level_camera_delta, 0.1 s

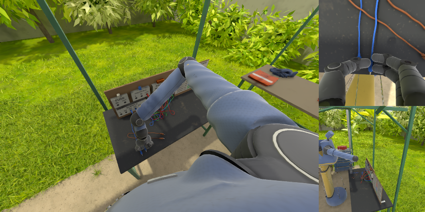R -121 881 314, -3 100 -1, 88 3 47, 1, tips 0 -14 159, 15 8 160, -15 11 160. Base. Head -23 49. Camera 913, 0 76 65, 100 0 0

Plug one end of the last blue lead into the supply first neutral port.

R496480505501518497499t500522485i500483489m500481489 B500500500
